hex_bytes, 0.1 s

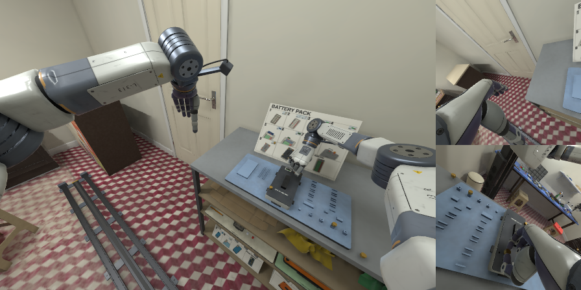R 374 504 474, 0 100 0, -73 0 -68, 3, tips 18 34 106, 19 58 108, 6 45 63, -10 42 56, -22 42 51. L -83 219 446, 0 100 0, 23 0 -97, 96, tips 15 12 123, 21 -106 124, 4 -106 125, -13 -107 122, -28 -104 102. Base. Camera 560, 0 58 81, 100 0 0

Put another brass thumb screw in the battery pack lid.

8067F980D800800800FFD800800800800800800800800800800800800800800800800800800800800800000800800800800800800800800800800800800800800800800800800
